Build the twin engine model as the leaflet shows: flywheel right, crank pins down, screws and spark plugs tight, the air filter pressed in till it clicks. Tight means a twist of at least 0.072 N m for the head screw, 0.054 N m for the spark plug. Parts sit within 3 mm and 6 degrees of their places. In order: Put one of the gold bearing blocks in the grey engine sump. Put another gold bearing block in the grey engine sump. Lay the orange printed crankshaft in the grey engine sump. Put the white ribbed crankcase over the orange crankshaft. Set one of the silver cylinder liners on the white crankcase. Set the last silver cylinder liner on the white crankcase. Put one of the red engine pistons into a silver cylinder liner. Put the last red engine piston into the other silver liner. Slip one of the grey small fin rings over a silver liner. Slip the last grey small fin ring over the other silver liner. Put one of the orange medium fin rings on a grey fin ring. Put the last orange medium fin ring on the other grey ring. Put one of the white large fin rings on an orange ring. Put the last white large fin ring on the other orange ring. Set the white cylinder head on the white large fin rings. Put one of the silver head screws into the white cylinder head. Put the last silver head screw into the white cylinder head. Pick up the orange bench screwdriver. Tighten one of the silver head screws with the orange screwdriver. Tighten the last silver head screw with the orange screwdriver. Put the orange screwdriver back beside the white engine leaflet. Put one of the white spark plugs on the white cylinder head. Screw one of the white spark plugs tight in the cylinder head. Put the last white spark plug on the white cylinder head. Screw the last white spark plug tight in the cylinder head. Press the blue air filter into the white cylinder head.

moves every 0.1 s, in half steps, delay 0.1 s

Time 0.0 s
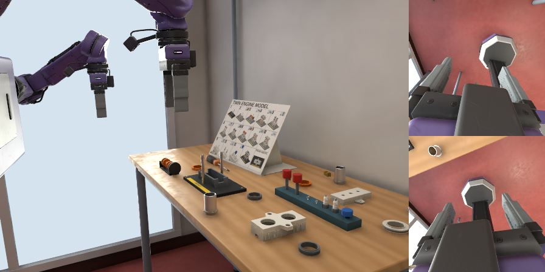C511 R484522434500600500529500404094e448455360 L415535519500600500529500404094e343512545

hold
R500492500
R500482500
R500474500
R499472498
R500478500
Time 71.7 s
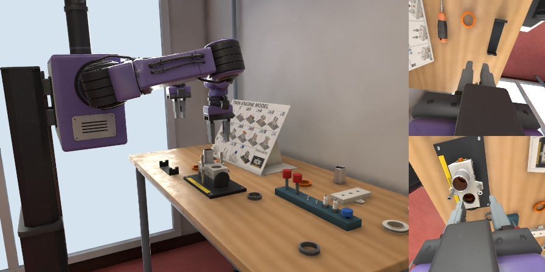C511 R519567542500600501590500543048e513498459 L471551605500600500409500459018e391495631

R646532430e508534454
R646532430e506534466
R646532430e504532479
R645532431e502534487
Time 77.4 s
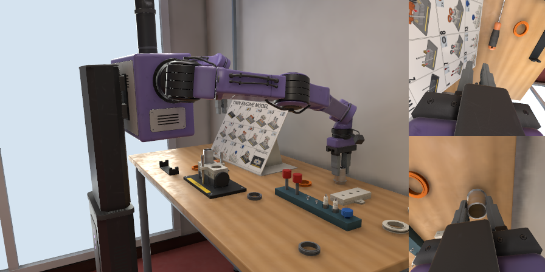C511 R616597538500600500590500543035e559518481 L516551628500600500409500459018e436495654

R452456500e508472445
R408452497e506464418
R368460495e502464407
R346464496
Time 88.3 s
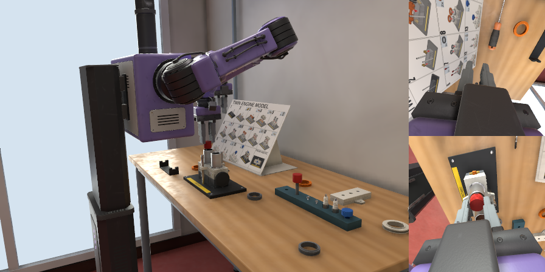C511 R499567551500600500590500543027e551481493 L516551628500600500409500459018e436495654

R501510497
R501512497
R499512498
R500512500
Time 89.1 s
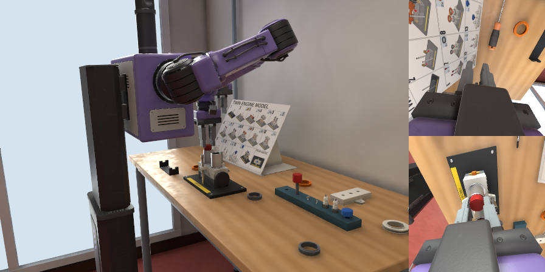C511 R500571551500600500590500543027e552483494 L516551628500600500409500459018e436495654

R500512500
R500512500
R500510500
R500508500
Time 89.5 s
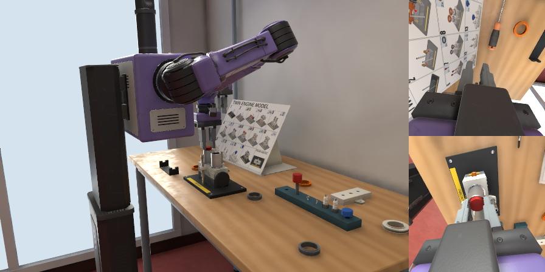C511 R500573551500600500590500543027e552484495 L516551628500600500409500459018e436495654

hold
hold
hold
R499500498500500500514
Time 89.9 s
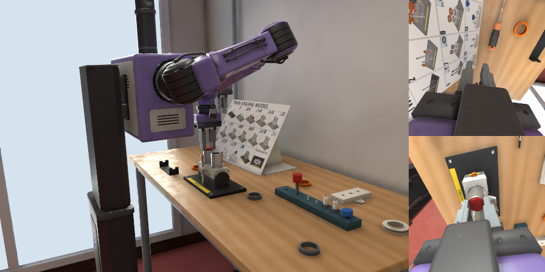C511 R500574551500600500590500543027e552484495 L516551628500600500409500459018e436495654

hold
hold
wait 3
R502498499
R510484494
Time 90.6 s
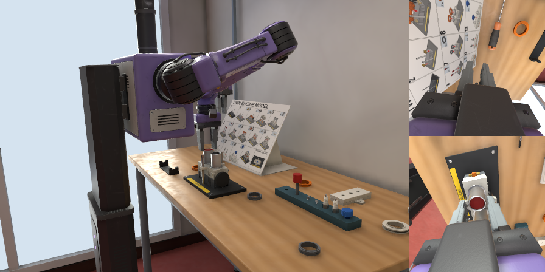C511 R500574551500600500590500543041e552484495 L516551628500600500409500459018e436495654

R524470486
R561472465e520498419
R596486442e528514380
R623502425e529528350
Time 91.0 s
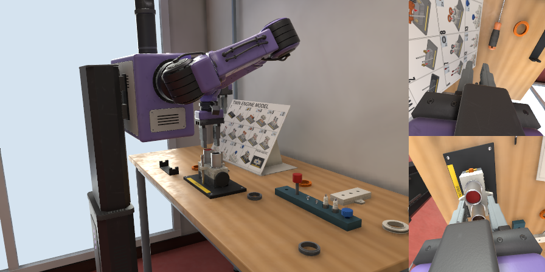C511 R505570548500600500590500543041e554483483 L516551628500600500409500459018e436495654

R635510418e516532339
R638512414e499536341
R638510416e485538349
R638510416e474540363
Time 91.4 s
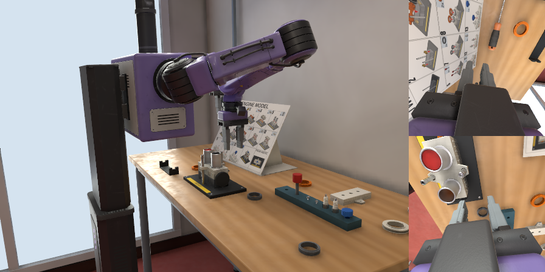C511 R530571532499600501590500543041e555490456 L516551628500600500409500459018e436495654

R638510416e467538378
R639512413e463536395
R640512415e464534413
R633510419e466532429
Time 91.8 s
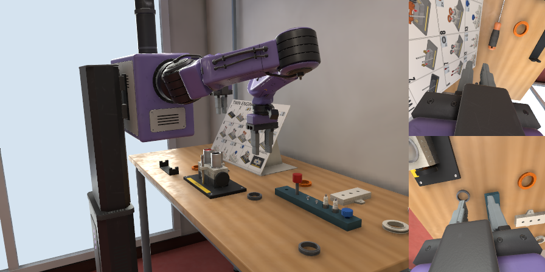C511 R554573518499600501590500543041e549496437 L516551628500600500409500459018e436495654

R621510426497500499500
R597508440
R570506457
R542502476
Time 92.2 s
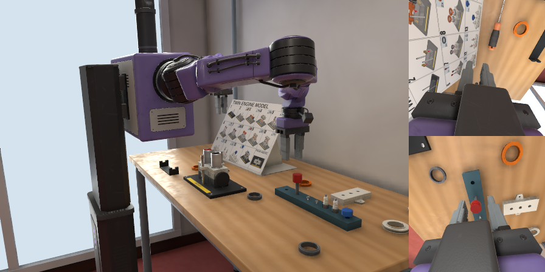C511 R571574508499600500590501543041e546499430 L516551628500600500409500459018e436495654

hold
R507500496
hold
hold
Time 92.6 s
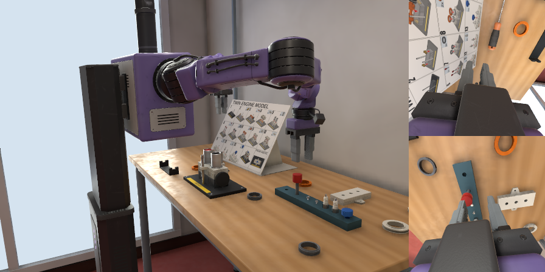C511 R574574506500600500590500543041e545500430 L516551628500600500409500459018e436495654

hold
B497500500
B488500500
B480500500
B481500500
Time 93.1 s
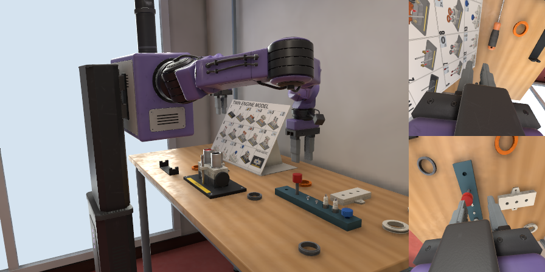C511 R571575505499600500590501543041e542500428 L513552626500600500409500459018e432495652

hold
hold
hold
hold
